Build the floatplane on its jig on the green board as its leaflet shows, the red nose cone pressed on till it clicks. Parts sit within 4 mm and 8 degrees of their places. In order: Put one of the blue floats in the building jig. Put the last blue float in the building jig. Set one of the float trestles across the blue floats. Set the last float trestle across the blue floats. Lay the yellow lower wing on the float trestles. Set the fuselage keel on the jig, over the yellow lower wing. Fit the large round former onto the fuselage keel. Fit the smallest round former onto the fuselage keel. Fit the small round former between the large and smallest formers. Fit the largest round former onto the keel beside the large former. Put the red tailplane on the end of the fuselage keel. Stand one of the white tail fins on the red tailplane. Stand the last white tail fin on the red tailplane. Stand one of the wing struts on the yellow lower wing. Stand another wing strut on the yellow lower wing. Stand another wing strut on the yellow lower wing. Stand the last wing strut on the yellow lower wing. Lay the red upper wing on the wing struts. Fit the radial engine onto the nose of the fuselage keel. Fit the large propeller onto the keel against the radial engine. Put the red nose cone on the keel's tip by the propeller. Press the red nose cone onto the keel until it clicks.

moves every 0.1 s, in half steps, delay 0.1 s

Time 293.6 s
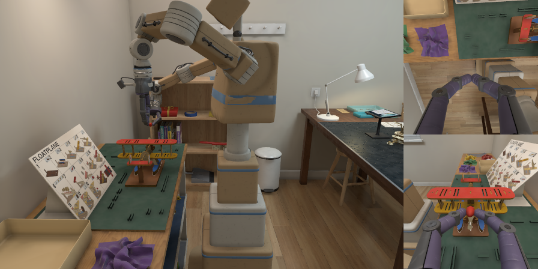C518 R430611642499538408400505503012t500485646i500513646e478549684 L452567502500600500502500600000t500509645i500495646e489491462

hold
hold
hold
hold
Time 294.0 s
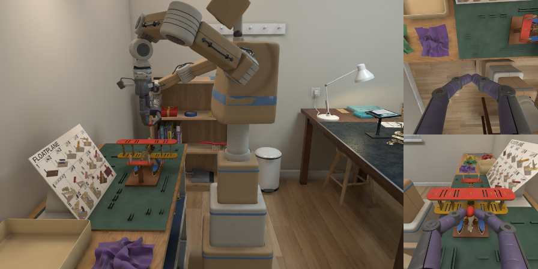C518 R430611641499538408400505503012t500485646i500513646e478549684 L452568501500600500502500600000t500509645i500495646e489491463

hold
L502500498
R504504499e500508500 L502506500e497506504
R504516499e502520502 L504516501e497518504
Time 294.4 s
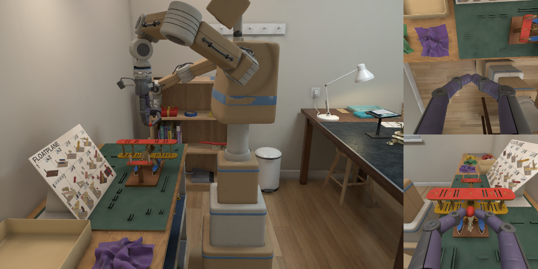C518 R430611641499538408400505503012t500485646i500513646e478549684 L452568501500600500502500600000t500509645i500495646e489491462

R504530499e502534502 L504528501e497532504
R504538499e500542500 L502540498e495542503
R504548499e499548496 L502550498e494548501
R504546499e499548494 L502548500e494548501
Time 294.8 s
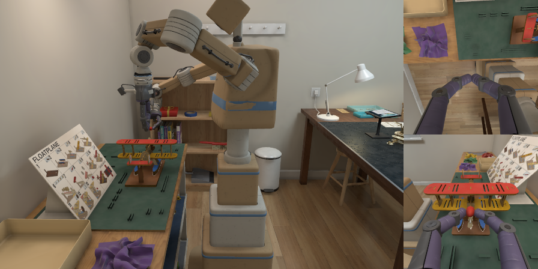C518 R430618641500539408400505502012t500485646i500513646e478556685 L452574501500600500502500600000t500509645i500495646e489497462

R504544499e497546495 L504546501e493546503
R502538500e498542498 L504540501e495542503
R504536501e498540500 L504536499i500504498e495540503
R504536499e498540498 L502536500e495540503
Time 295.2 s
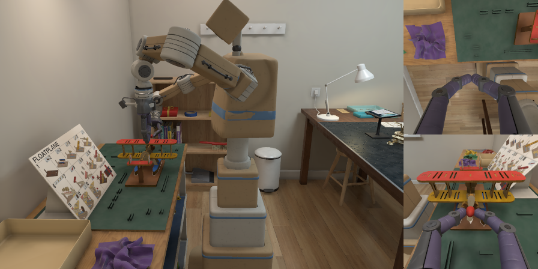C518 R430628641500538408400505502012t500485646i500513646e478565685 L452585501500600500502500600000t500509645i500495646e488507462

R504534499e498540498 L502534500e495538503
R504534499e496540497 L502536500e495540503
R504536499e498542500 L504538499e495542503
R505536497e498542500 L504538499e495542503
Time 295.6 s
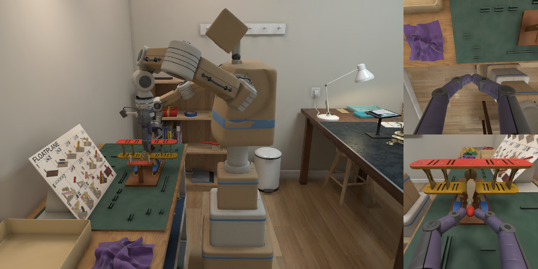C518 R430637641499539408400505503012t500485646i500513646e478574686 L452593501500600500502500600000t500509645i500495646e488516462

R502536498e496540497 L502538500e495540503
R504538499e496542497 L502540500e493542503
R504538499e496542499 L502538500e495542503
R504536499e498542500 L502536500e496540501
